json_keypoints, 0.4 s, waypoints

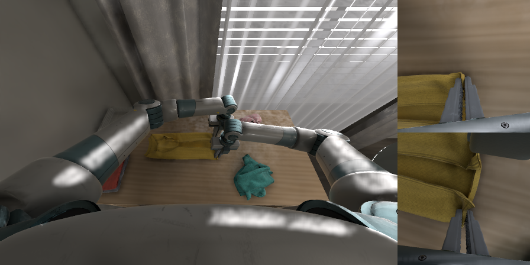R 416 -105 775, 0 13 -99, 6 -99 -13, 9. L 549 -103 775, -1 12 -99, 6 -99 -12, 6. Base. Head 0 57. Camera 124 -2 1471, 54 0 -84, 0 -100 0
{"right": {"points": [416.9, -120.3, 894.5, 415.6, -90.7, 777.3, 417.4, -119.0, 773.6]}, "left": {"points": [550.1, -117.4, 894.4, 550.1, -116.2, 773.7, 548.5, -90.4, 776.7]}, "base": [0.0, 0.0, 0.000], "head": [-0.002, 0.999]}

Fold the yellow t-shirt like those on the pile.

{"right": {"points": [416.9, -118.3, 892.4, 415.5, -89.5, 775.1, 417.2, -116.9, 771.7]}, "left": {"points": [550.1, -115.1, 891.3, 549.9, -112.7, 770.7, 548.4, -88.5, 773.7]}, "base": [-0.1, 0.1, 0.000]}
